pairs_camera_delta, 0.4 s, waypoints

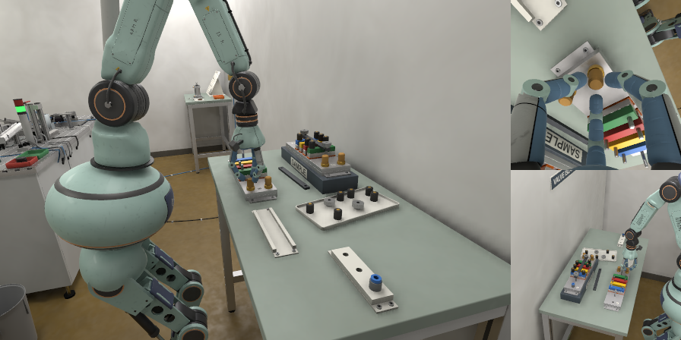R -15 16 869, 5 93 35, -62 -25 74, 26, tips 0 -21 146, 18 11 146, -18 11 147. Base. Camera 390, -4 -93 -35

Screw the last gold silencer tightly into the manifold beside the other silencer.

position x=+0 y=+7 z=+3 rotation rx=-1.3 ry=-27.1 rz=-10.1 grip=-1 thumb thumb_x=+0 thumb_y=+1 thumb_z=+0 index index_x=+0 index_y=+0 index_z=+0 middle middle_x=+0 middle_y=+0 middle_z=+0 | base forward=+0 left=+0 turn_left=+0.0
